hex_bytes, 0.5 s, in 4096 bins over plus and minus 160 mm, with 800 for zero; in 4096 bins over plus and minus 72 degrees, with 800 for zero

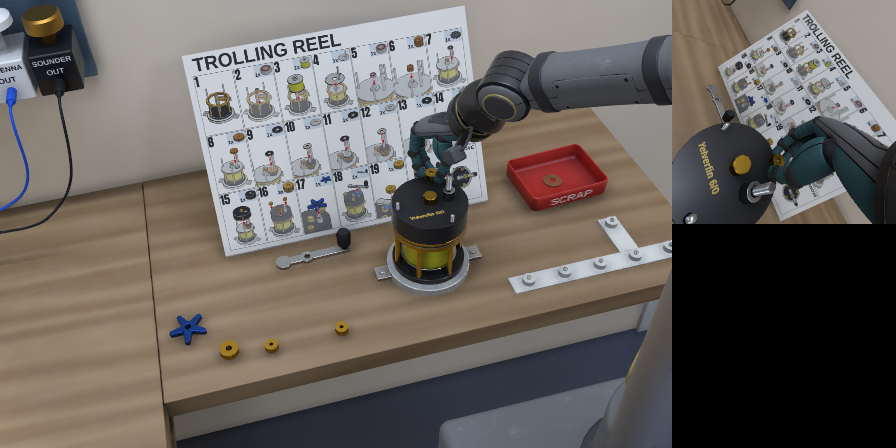R 93 698 796, 0 100 -1, -64 0 77, 11, tips 12 27 104, 20 51 105, 5 50 105. Base. Camera 1658, -4 70 71, 100 6 0

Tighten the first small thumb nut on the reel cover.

7FD80B7F07F3801D8EFFF80B8317E88008008007FB7E27EE800800800
